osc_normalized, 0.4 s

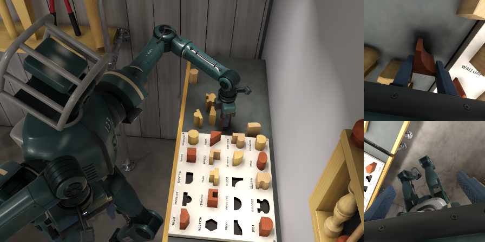R 290 -218 367, 0 0 -100, -35 -94 0, 110. L 304 508 54, 0 0 -100, 61 -79 0, 38. Base. Camera 649 -426 1124, -34 58 -74, 86 51 1

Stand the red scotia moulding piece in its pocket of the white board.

[0.000, 0.000, 0.000, 0.000, 0.000, 0.000, -1.00, 0.139, -0.202, 0.400, -0.003, 0.002, -0.074, 0.56, 0.000, 0.000, 0.000]
